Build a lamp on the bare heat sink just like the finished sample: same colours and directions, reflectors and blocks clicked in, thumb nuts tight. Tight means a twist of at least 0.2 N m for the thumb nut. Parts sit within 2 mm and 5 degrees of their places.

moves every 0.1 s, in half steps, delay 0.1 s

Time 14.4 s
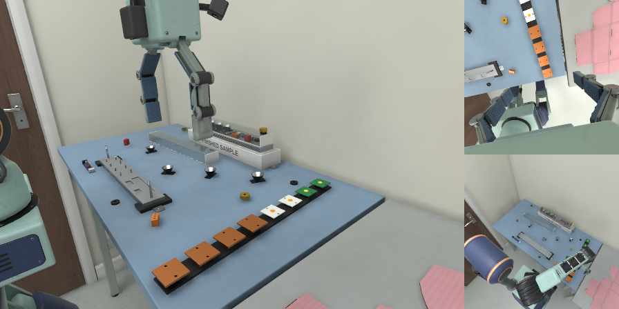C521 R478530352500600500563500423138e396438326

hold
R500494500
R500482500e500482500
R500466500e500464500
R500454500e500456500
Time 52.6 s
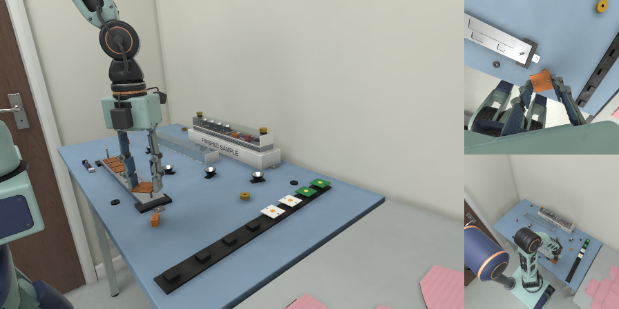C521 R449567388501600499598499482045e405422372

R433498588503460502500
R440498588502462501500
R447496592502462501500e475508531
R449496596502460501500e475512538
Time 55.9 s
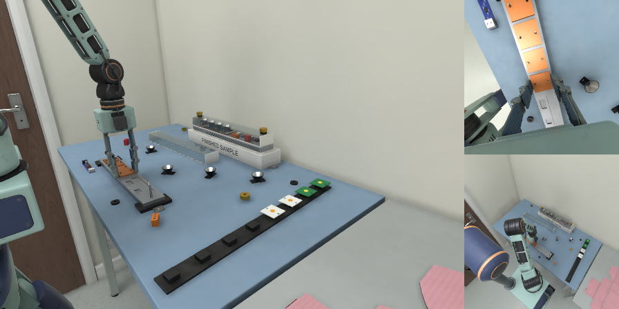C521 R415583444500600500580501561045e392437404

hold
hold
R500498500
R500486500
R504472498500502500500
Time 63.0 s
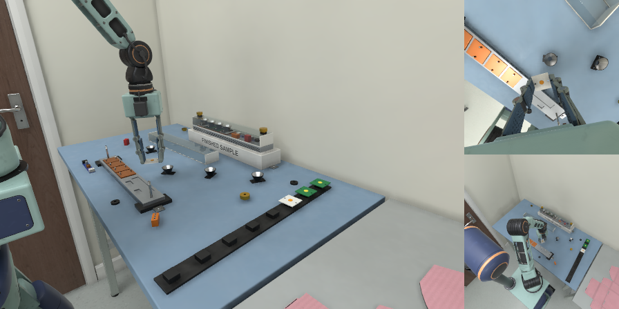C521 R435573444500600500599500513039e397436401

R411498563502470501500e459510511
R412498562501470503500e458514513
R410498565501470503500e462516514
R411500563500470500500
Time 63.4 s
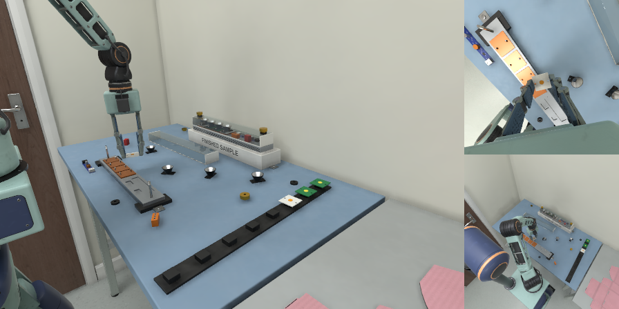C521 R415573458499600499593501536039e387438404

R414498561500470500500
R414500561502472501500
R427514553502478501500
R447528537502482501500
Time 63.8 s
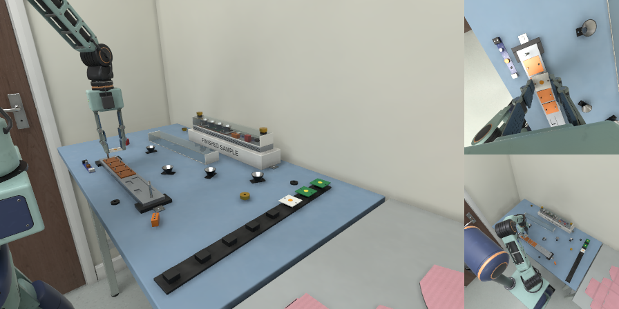C521 R396573471499600499583501555039e380443408

R471532522
R490526508502496501500
R499518502
hold
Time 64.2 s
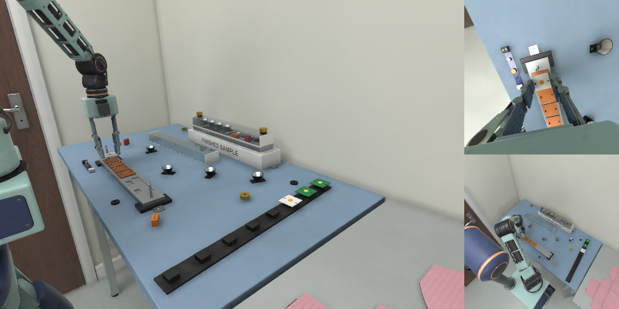C521 R390579475499600499579501561039e377448412

R501502498
hold
hold
hold
hold
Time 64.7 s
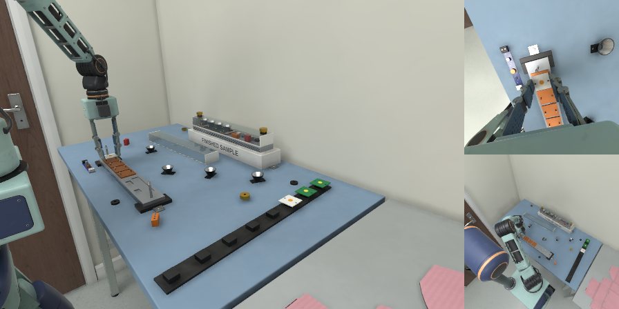C521 R390580475499600500579501561039e377448413

R500506500
R500510500
R499510502
R499508502
R500506500
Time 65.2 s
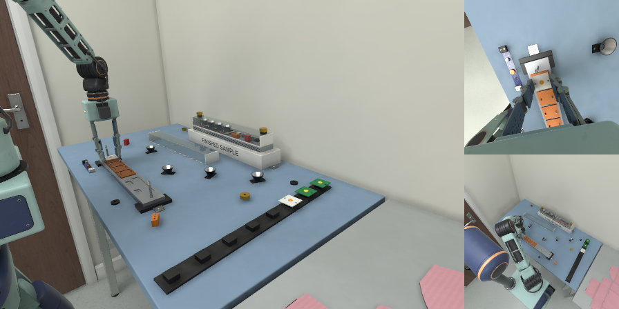C521 R390582475499600499579501561039e377449414

hold
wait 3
R500502500
R500502500500500500511
hold
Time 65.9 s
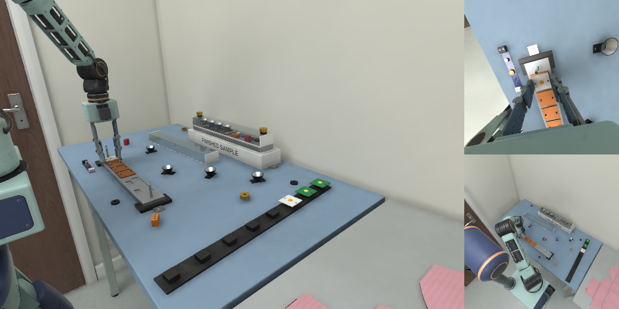C521 R390583475499600500579501561039e377449414

hold
hold
R500498500
R500486500e491494492
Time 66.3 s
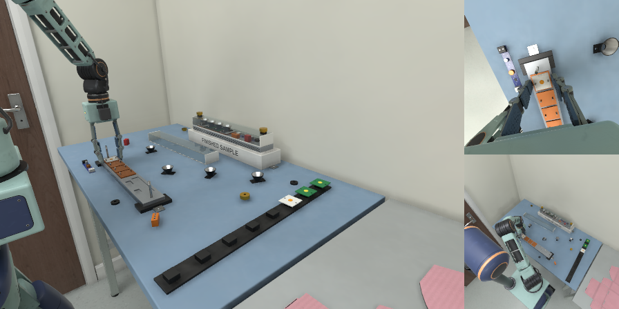C521 R390583475499600500579501561050e377449414

R504470498500502500504
R525458488500508500500
R551456476500514500500
R583468464500524500500
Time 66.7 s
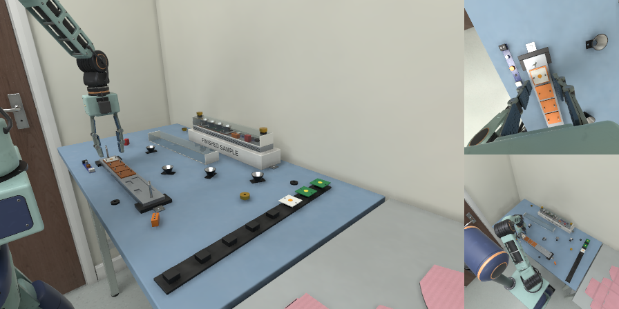C521 R396575472499600500583501556054e379444409

R603484453500530500500
R612494449500530500500
R616498447498532499500e544490495
R615502449498532499500e540496500
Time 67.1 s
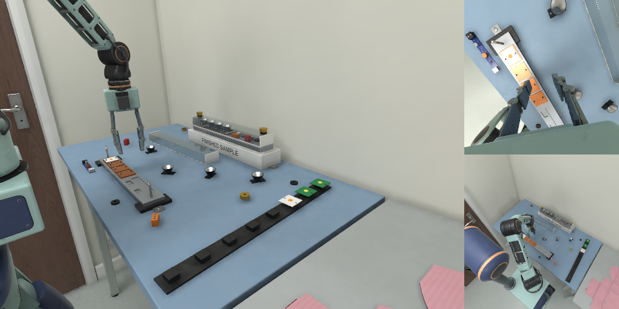C521 R417572463499600500592501538054e387440407

R612502449500532500500e547498502
R615500449500532500500e549500501
R616500447498532499500
R615502449498532499500
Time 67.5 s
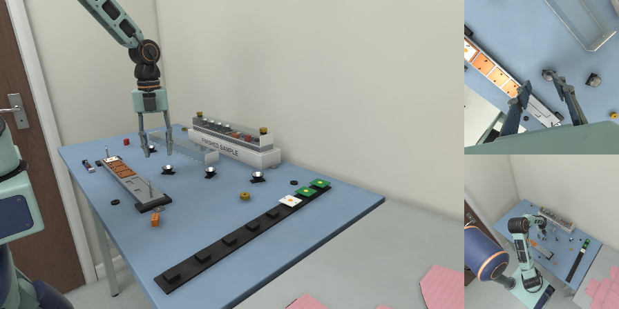C521 R442572452499600501599501514054e397439406

R615500449500532500500
R616500447500532500500
R616500447499532497500e555520507
R615502449499532497500e554524509
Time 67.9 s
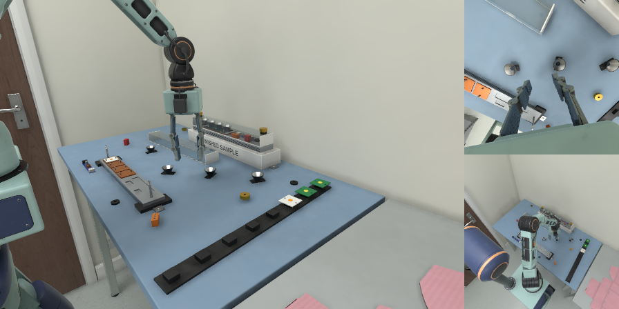C521 R468573440499600501599501490054e411442407

R618500448501534498500e563528506
R615500449500532500500
R616500447498532499500
R615500449499532497500
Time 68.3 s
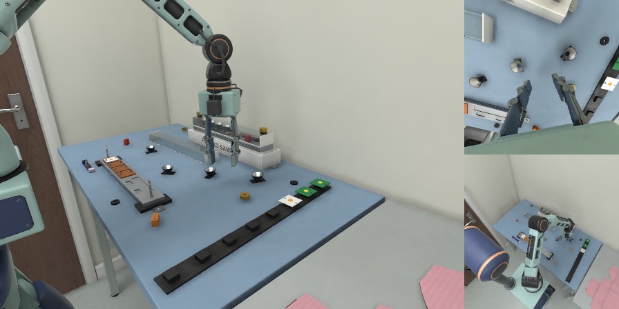C521 R493573429499600500594501466054e425448408

R618500448501532498500
R616500447501532498500e575548492
R616500447501534498500e574554489
R611500451501532498500
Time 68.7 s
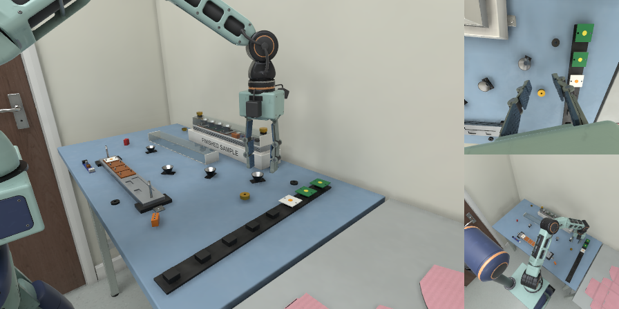C521 R519573417499600501583501444054e441457407

R607502453499530497500
R583514464499524497500
R561526473501516498500
R533532486501508498500
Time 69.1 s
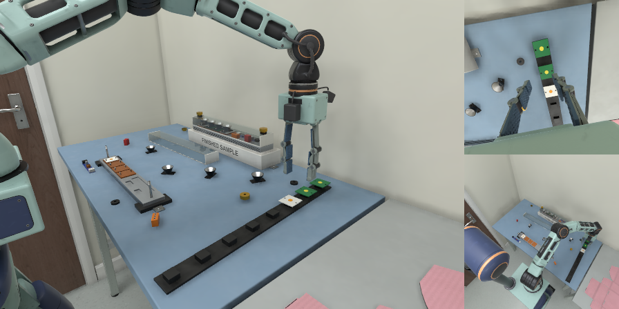C521 R540575408499600500569501428054e457470401

R512528496
R503518502
hold
R500502500
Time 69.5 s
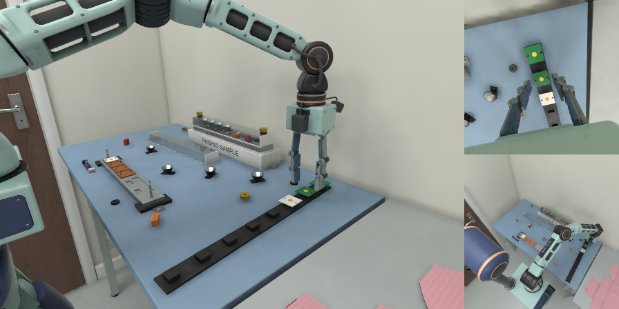C521 R543580407499600501568501426054e462476400

hold
hold
hold
hold
R500512500500502500500
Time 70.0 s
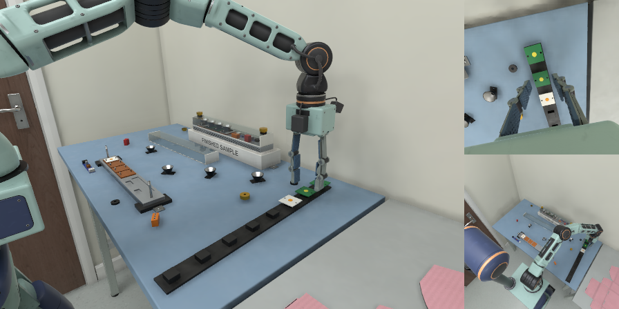C521 R543580407500600501568501426054e462476400

R499522502
R499524502
R500518500
R500510500
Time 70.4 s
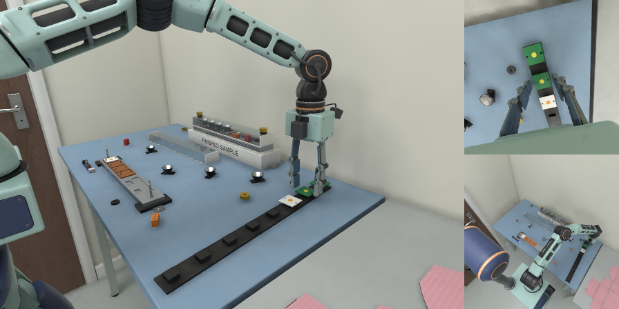C521 R542584407499600501567501426054e462477400

R500504500
hold
R500500500500500500474
hold
hold
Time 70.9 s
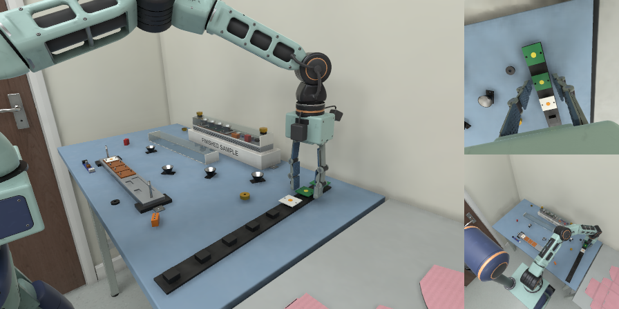C521 R542585407500600501567501426053e463478400

hold
hold
hold
hold
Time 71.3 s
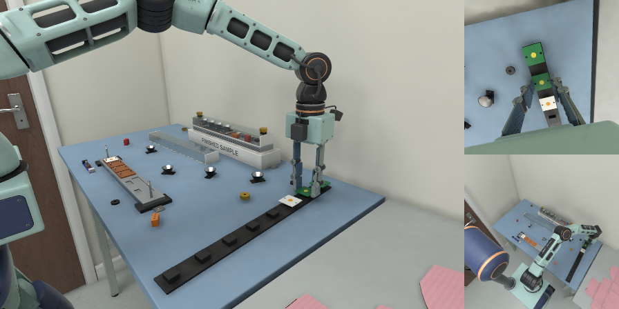C521 R543585407500600501567501426039e463478400

hold
R500486500
R496470502
R478458507500494500500e473466511
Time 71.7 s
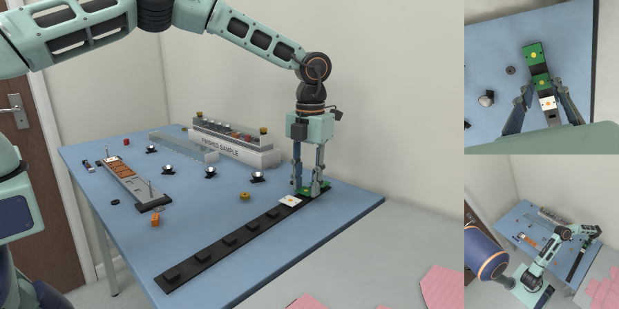C521 R543584407500600501567501426039e462478400

R459458516500488500500e459454519
R432468527500480500500e445444521
R413480534499474502500
R404490537499472502500
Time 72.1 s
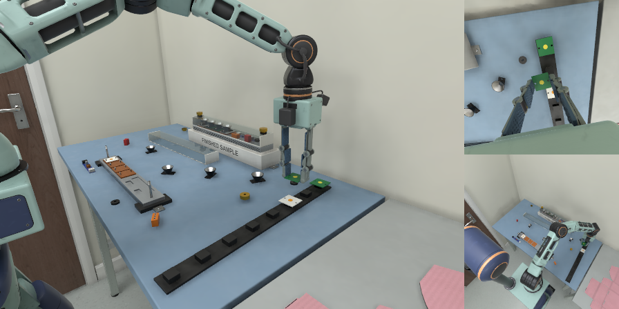C521 R534576411500600502574501432039e454467403

R399496541499470502500
R399498541499470502500
R399500541499470502500e434460514
R400500540499470502500e435466512
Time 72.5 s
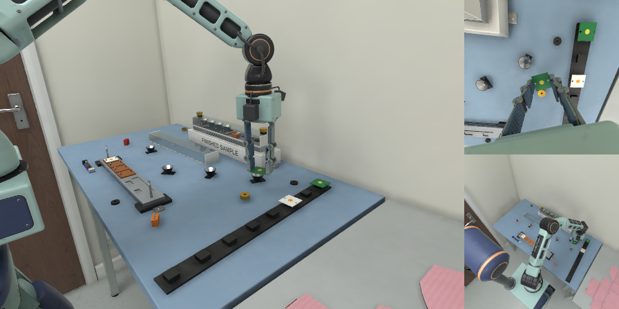C521 R512574420500600501587500450039e439455406

R402500541499470502500
R399498541499470502500
R400498540499470502500
R402498541499470502500
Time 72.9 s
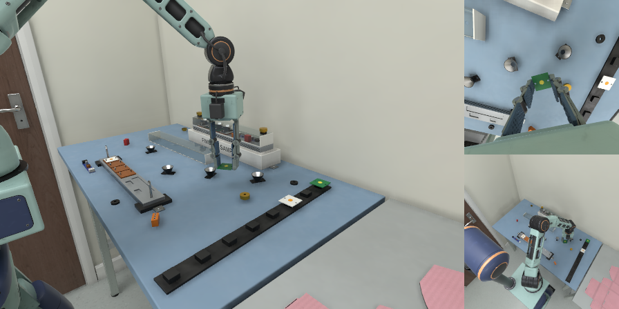C521 R490574428500600501596500471039e425447407

R399500541499470502500
R400500540500472500500e443480496
R399498541500470500500e443482496
R399498541499470502500e448486495
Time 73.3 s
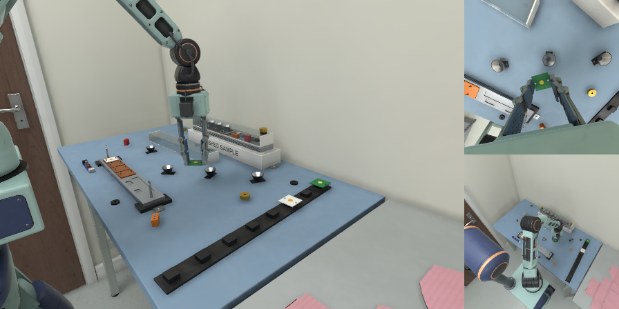C521 R467574437500600500600500494039e412441406

R402498541501472503500e453488495
R400498540501470503500
R400498540500470500500
R402500541500470500500
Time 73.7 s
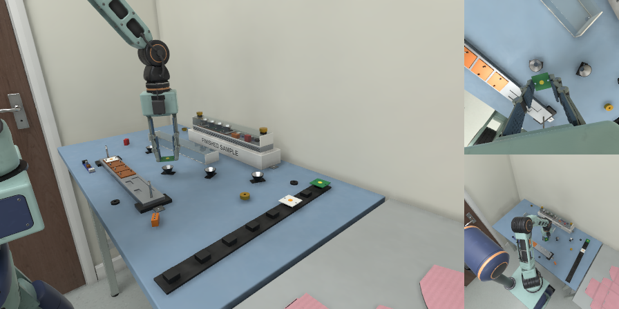C521 R445573446500600500599500517039e401438405

R399500541499470502500
R402498541501470503500
R399498541502470501500e453504498
R402498541502472501500
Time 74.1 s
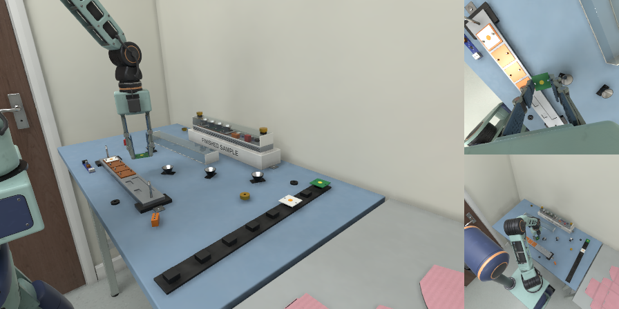C521 R423573455499600500592501539039e391438404

R405500538500472500500
R421514532500476500500
R441526524501484503500
R467532514501490503500
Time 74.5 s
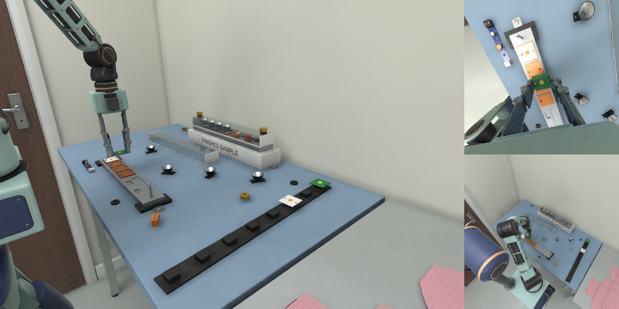C521 R401575463500600499581501558039e381441407

R489528505
R499518502
R500508500
hold
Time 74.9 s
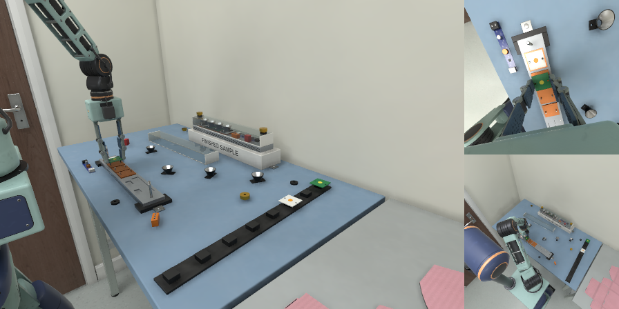C521 R398580465499600500580501560039e381443409

hold
hold
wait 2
R500504500
R500508500
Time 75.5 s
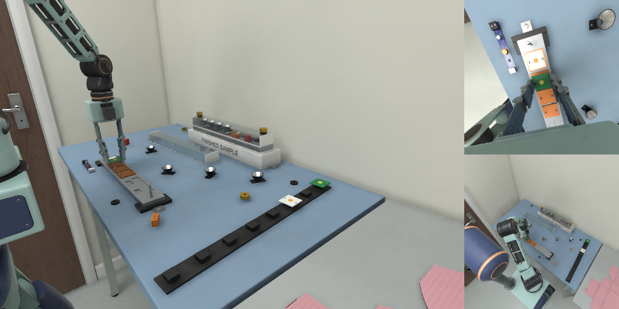C521 R398580465499600500580501560039e382443409

R500508500499500497500
R501508498
hold
R500502500
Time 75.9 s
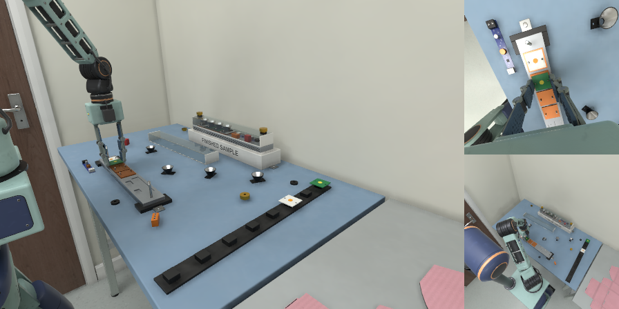C521 R398582465500600500580500560039e381444410

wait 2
R500502500
hold
R500502500
R500502500500500500511
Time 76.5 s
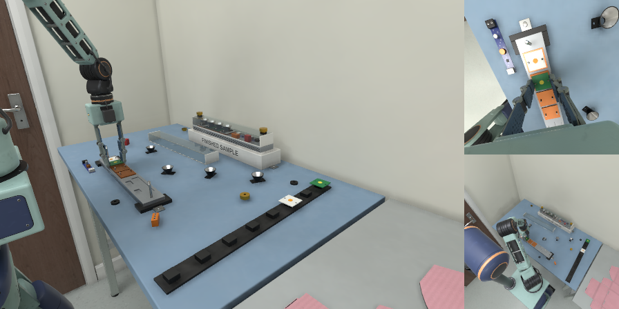C521 R398582465500600499580500560039e381445410

hold
hold
hold
R500498500
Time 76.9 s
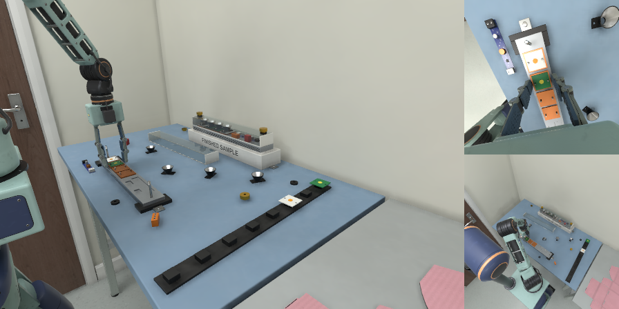C521 R398583465500600499580500560050e381445410

R500486500
R506472499500500500504
R524460492500506500500
R549456484500514500500e516474475
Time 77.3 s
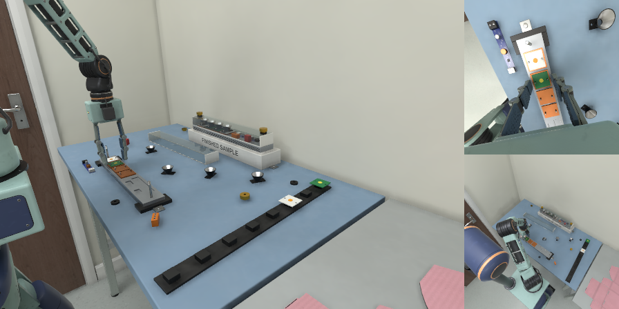C521 R399579465500600500580500560050e381443409

R581466474500522500500e528480483
R605482468500528500500e540488493
R616496466499532502500e549496501
R618500465500532500500e551502507
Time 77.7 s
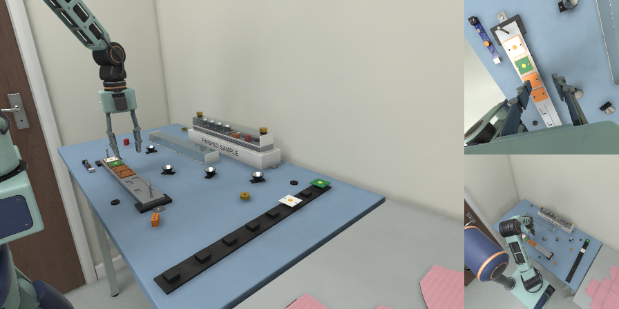C521 R419572459500600500590500544054e390438405

R620502464500532500500e549506509
R620500464500534500500
R620500464500534500500
R618500465499532497500
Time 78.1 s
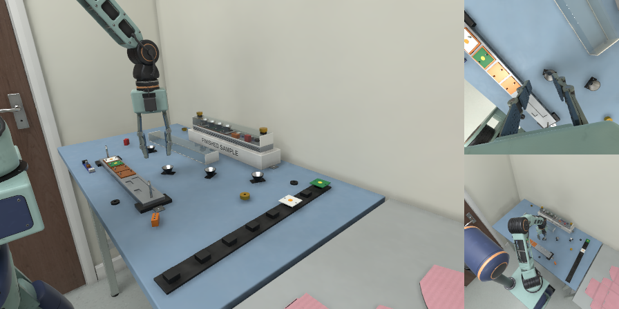C521 R445572451499600500598501520054e402440407

R617502464499532497500
R617502464500532500500
R620500464500532500500e558528514
R620500464501532498500
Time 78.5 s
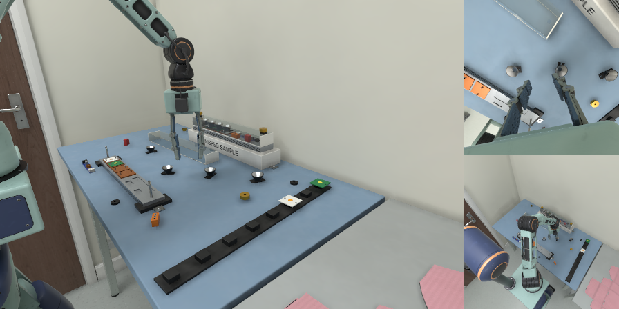C521 R471573443499600500600501496054e416445409

R616500466501532498500
R618500465501534498500
R618500465501532498500
R620500464500532500500e570550503
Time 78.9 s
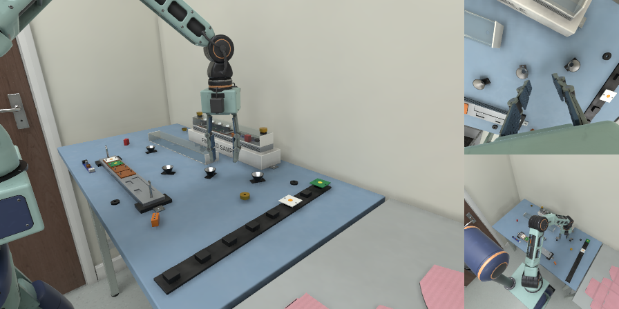C521 R497573435499600501596501471054e431453410

R620500464500532500500
R618502465499532497500
R620500464499534497500
R617500464501532498500
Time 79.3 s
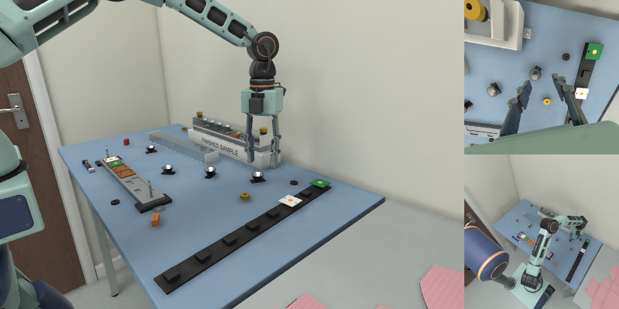C521 R521573428499600500587501451054e444464409

R617500464502532497500
R612502468502530497500
R586516478501522498500
R561530483501516498500
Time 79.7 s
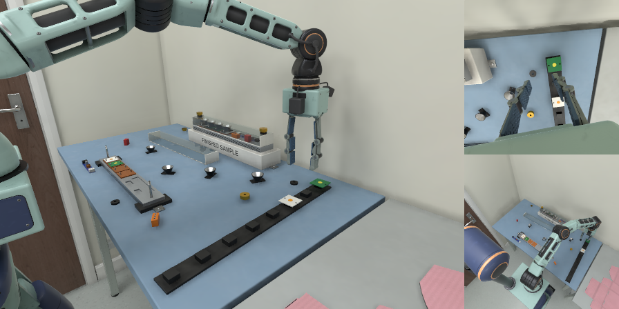C521 R545573421499600501573501432054e463480401

R533532493502510497500
R513526499
R503516502
R502508501
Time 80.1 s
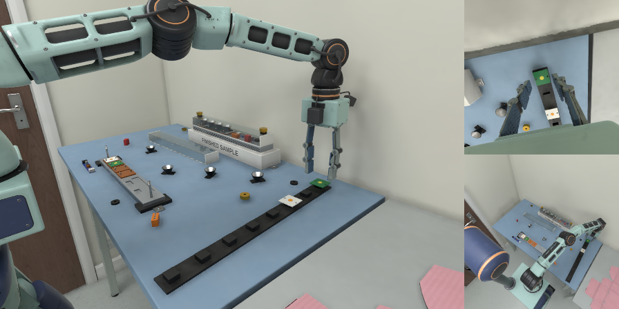C521 R554579418499600501567501426054e471492395

R502502501
hold
hold
R500500500
hold
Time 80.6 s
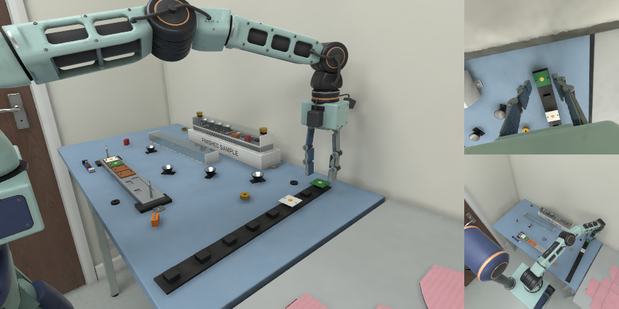C521 R554581418500600501567501426054e471492395

hold
R500510500
R502520501
R502524501
R501518498
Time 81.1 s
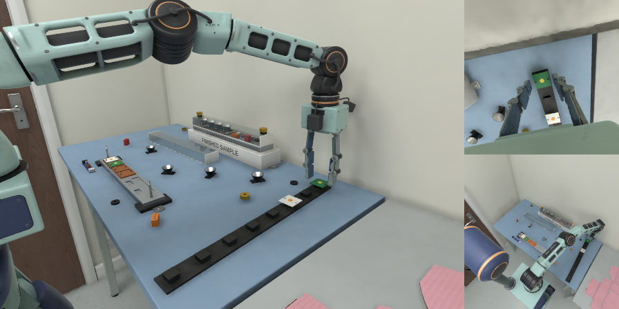C521 R554583419500600501567501426054e471493395

R499512497
R500504500
hold
hold
